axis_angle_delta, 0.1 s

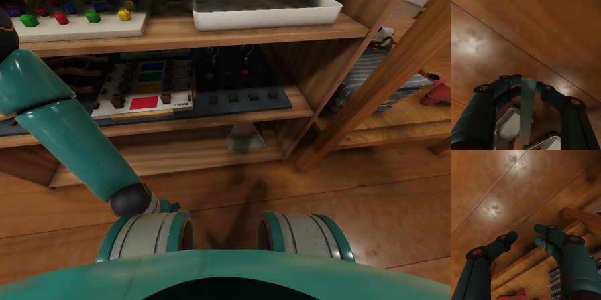R 299 -561 403, 0 0 -100, 51 86 0, 26, tips 0 -22 145, 12 21 146, -12 21 146. L 233 199 108, -2 2 -100, 61 -79 -3, 17, tips 0 21 145, 12 -13 146, -12 -13 146. Base. Head 0 57. Camera 155 0 660, 54 0 -84, 0 -100 0

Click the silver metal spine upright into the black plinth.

right position: 0.0 0.0 0.0; gripper: 2.6; thumb: 0.0 0.0 0.1; index: 0.0 0.0 0.0; middle: 0.0 0.0 0.0
left position: 0.0 0.9 0.8; rotation: 0.04 -0.02 1.00 0.8; gripper: 0.2; thumb: 0.0 -3.1 -1.6; index: 0.0 2.3 -1.1; middle: 0.0 2.5 -1.2
base: 0.0 0.0 0.0
head: 0.1 0.0
